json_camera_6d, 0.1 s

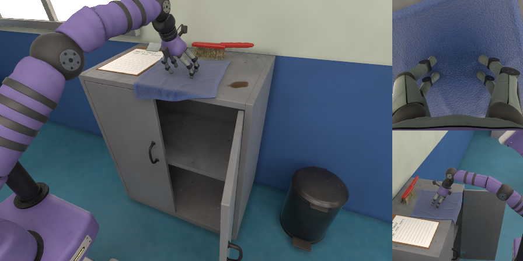R -51 -237 850, 25 53 81, 84 30 -46, 80, tips 18 -48 146, 18 48 147, -18 49 147, -18 -48 147. Camera 1258, -5 -79 -62
{"arm": {"position": [-0.051, -0.237, 0.850], "rotation": [0.484, -0.795, 0.366, 0.838, 0.300, -0.455], "gripper": 0.080, "thumb": [0.018, -0.048, 0.146], "index": [0.018, 0.048, 0.147], "middle": [-0.018, 0.049, 0.147], "ring": [-0.018, -0.048, 0.147]}}

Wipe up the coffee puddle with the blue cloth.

{"arm": {"position": [-0.050, -0.235, 0.850], "rotation": [0.486, -0.794, 0.365, 0.837, 0.302, -0.457], "gripper": 0.080, "thumb": [0.018, -0.048, 0.146], "index": [0.018, 0.048, 0.147], "middle": [-0.018, 0.048, 0.147], "ring": [-0.018, -0.048, 0.147]}}
